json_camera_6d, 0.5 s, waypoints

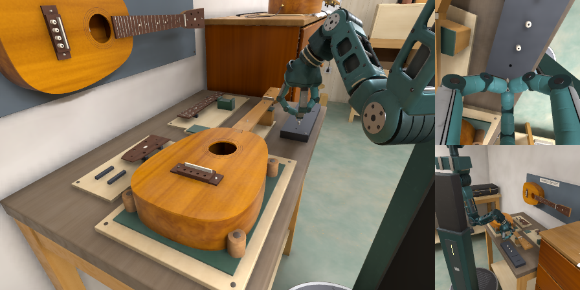R 229 -83 708, 2 87 50, 80 28 -53, 4, tips 0 -10 135, 9 5 136, -9 5 136. Base. Camera 343, -2 -87 -50
{"arm": {"position": [0.229, -0.083, 0.708], "rotation": [0.604, -0.408, 0.685, 0.797, 0.285, -0.533], "gripper": 0.004, "thumb": [0.000, -0.010, 0.135], "index": [0.009, 0.005, 0.136], "middle": [-0.009, 0.005, 0.136]}, "base": [0.000, 0.000, 0.000]}

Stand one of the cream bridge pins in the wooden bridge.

{"arm": {"position": [0.114, -0.059, 0.571], "rotation": [0.133, -0.487, 0.863, 0.991, 0.045, -0.127], "gripper": 0.000, "thumb": [0.000, -0.008, 0.134], "index": [0.006, 0.003, 0.133], "middle": [-0.005, 0.003, 0.133]}, "base": [0.000, 0.000, 0.000]}
